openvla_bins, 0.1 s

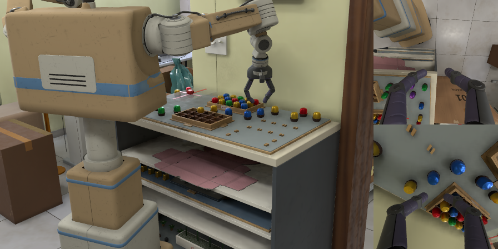R 277 -96 1712, 5 85 52, -100 1 8, 30, tips 0 -24 146, 0 23 146. L -392 -198 1757, 4 95 32, -78 -17 60, 35, tips 0 26 147, 0 -25 146. Base. Camera 550, -4 -95 -32

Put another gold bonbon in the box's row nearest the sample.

143 128 127 129 130 129 60 128 128 128 128 128 128 128 128 128 128 128 128 70 128 128 128 128 128 128 128 128 128
